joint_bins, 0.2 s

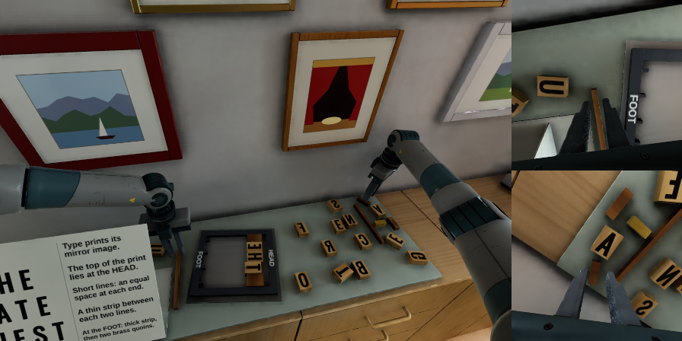R joints 56 43 -33 47 -124 87 141, 733 -589 67, 11 6 -99, -48 87 0, 32. L joints 91 25 -119 94 -92 61 69, 635 132 58, 0 0 -100, 0 -100 0, 22. Torso joints 894. Base. Camera 167 -20 718, 77 -16 -62, -20 -98 0

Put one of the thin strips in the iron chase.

128 128 128 125 129 127 127 58 128 128 128 128 128 128 128 43 128 128 128 128
